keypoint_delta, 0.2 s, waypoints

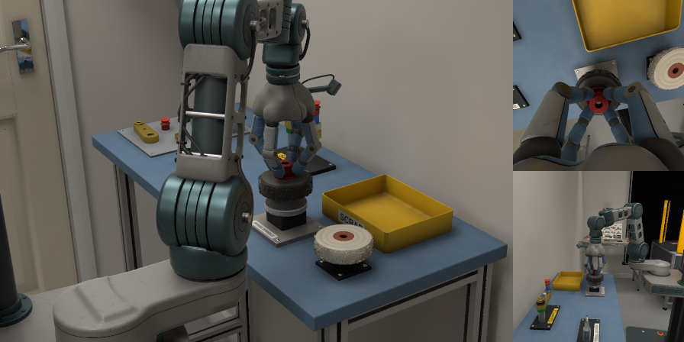R 31 616 1435, 0 100 0, -46 0 -89, 27, tips 0 -23 157, 24 0 157, 0 23 157, -23 0 157. Base. Camera 746, -1 40 92, 100 3 0

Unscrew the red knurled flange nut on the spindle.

R500498500504500503496500497t500498500i502500500m500502500r498500500 B501500500
